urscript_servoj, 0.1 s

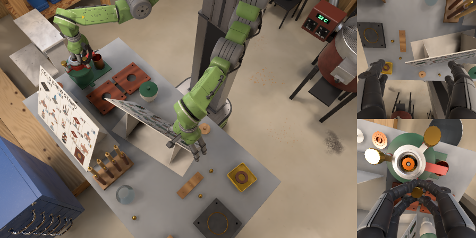R joints 18 3 41 60 133 130 -80, 516 -339 175, 0 0 -100, -97 -26 0, 0, tips 19 -3 145, 18 6 146, -18 4 146, -18 -5 145. L joints 18 -9 84 38 120 148 -168, 503 331 313, 0 0 -100, 0 -100 0, 126, tips 18 74 147, 18 -74 147, -18 -74 147, -18 74 147. Torso joints 829. Base. Camera 764 528 1188, -32 -29 -90, -71 70 3
servoj([0.3139, 0.0514, 0.7113, 1.0476, 2.3156, 2.2748, -1.4024]) # right
rq_move(255) # right
set_thumb([0.019, -0.003, 0.145]) # right
set_index([0.018, 0.006, 0.146]) # right
set_middle([-0.018, 0.004, 0.146]) # right
set_ring([-0.018, -0.005, 0.145]) # right
servoj([0.3084, -0.1561, 1.4692, 0.6547, 2.0904, 2.5836, -2.9302]) # left
rq_move(0) # left
set_thumb([0.018, 0.074, 0.147]) # left
set_index([0.018, -0.074, 0.147]) # left
set_middle([-0.018, -0.074, 0.147]) # left
set_ring([-0.018, 0.074, 0.147]) # left
set_torso([0.829])
set_base([0.000, 0.000, 0.0000])

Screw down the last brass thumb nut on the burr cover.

servoj([0.3128, 0.0830, 0.6406, 1.1040, 2.2936, 2.3083, -0.9002]) # right
set_thumb([0.018, 0.032, 0.117]) # right
set_index([0.018, -0.043, 0.100]) # right
set_middle([-0.018, -0.044, 0.099]) # right
set_ring([-0.018, 0.041, 0.102]) # right
servoj([0.3090, -0.1555, 1.4684, 0.6544, 2.0908, 2.5832, -2.9303]) # left
set_base([0.000, 0.000, -0.0001])
